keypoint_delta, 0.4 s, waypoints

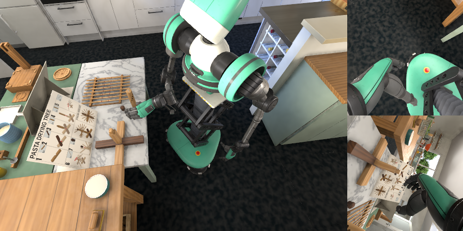R -236 706 486, -81 38 45, -48 4 -88, 63, tips 14 8 124, 21 86 126, 4 86 125, -13 86 121, -27 88 109. L 333 1199 423, -36 72 59, 3 -62 78, 96, tips 15 12 123, 21 -106 124, 4 -106 125, -13 -107 122, -28 -104 102. Base. Camera 1718, -3 85 53, 100 3 0

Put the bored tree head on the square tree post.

R424591546601496553536491601t500500500i500500500m500500500r500500500 Lt500500500i500500500m500500500 B500500500
